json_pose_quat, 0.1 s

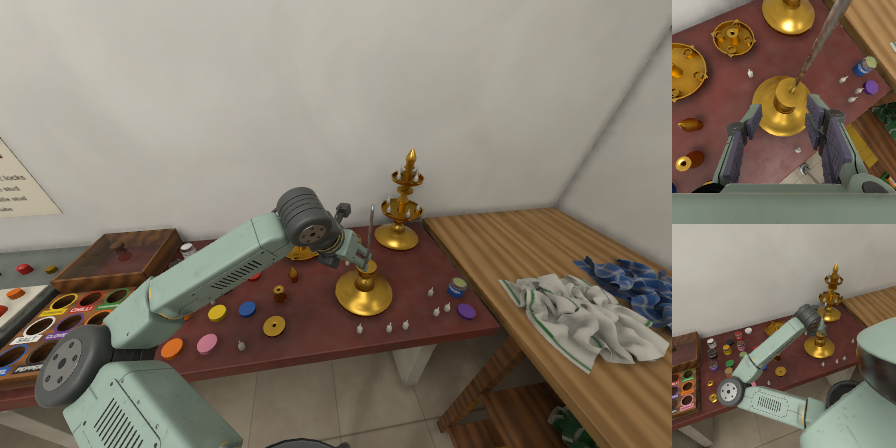R 597 -213 180, 31 -51 -80, -75 -65 13, 56. Base. Camera 237 -31 566, 76 -30 -58, -36 -93 0
{"arm": {"position": [0.597, -0.213, 0.180], "rotation": [0.181, 0.873, -0.374, 0.255], "gripper": 0.056}, "base": [0.000, 0.000, 0.000]}

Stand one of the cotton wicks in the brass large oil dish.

{"arm": {"position": [0.629, -0.202, 0.171], "rotation": [0.139, 0.903, -0.347, 0.211], "gripper": 0.029}}
